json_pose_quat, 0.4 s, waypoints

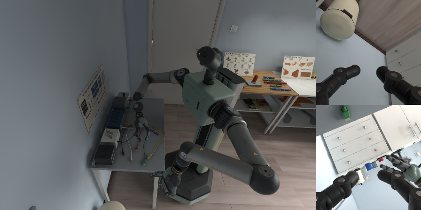R 476 -4 164, 15 88 -46, -87 33 35, 26, tips 0 -23 145, 23 103 129, 0 21 147, -23 103 129. L 474 343 138, 42 11 -90, -26 97 -1, 22, tips 0 20 145, 23 -102 129, 0 -19 146, -23 -102 129. Base. Camera 684 653 1016, -33 -71 -63, -92 38 5
{"right": {"position": [0.476, -0.004, 0.164], "rotation": [0.319, -0.408, 0.751, 0.410], "gripper": 0.026, "thumb": [0.000, -0.023, 0.145], "index": [0.023, 0.103, 0.129], "middle": [0.000, 0.021, 0.147], "ring": [-0.023, 0.103, 0.129]}, "left": {"position": [0.474, 0.343, 0.138], "rotation": [0.221, -0.127, 0.966, 0.026], "gripper": 0.022, "thumb": [0.000, 0.020, 0.145], "index": [0.023, -0.102, 0.129], "middle": [0.000, -0.019, 0.146], "ring": [-0.023, -0.102, 0.129]}, "base": [0.000, 0.000, 0.000]}

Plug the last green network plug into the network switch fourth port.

{"right": {"position": [0.471, 0.065, 0.131], "rotation": [0.227, -0.547, 0.751, 0.292], "index": [0.023, 0.102, 0.129], "ring": [-0.023, 0.102, 0.129]}, "left": {"position": [0.474, 0.344, 0.138], "middle": [0.000, -0.018, 0.146], "ring": [-0.023, -0.102, 0.130]}}
